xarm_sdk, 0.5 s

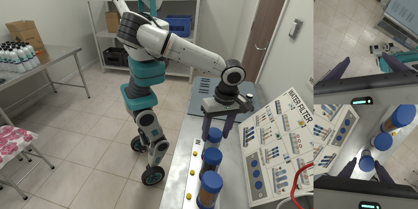R 108 -625 165, -1 0 -100, -98 19 1, 71. L 223 298 377, 0 0 -100, 0 -100 0, 128. Base. Camera -235 -951 633, 27 76 -59, 93 -36 -3
right.set_servo_cartesian([107.6, -625.1, 165.3, 179.3, -0.2, -100.9])
right.set_gripper_position(469)
left.set_servo_cartesian([222.7, 298.1, 376.8, 179.9, 0.0, 0.0])
left.set_gripper_position(850)
base.move(0.0, 0.0, 0.0)

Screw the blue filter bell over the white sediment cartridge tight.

right.set_servo_cartesian([107.3, -625.3, 165.2, 179.4, 0.4, -40.3])
left.set_servo_cartesian([222.8, 297.9, 376.6, 180.0, 0.0, 0.0])
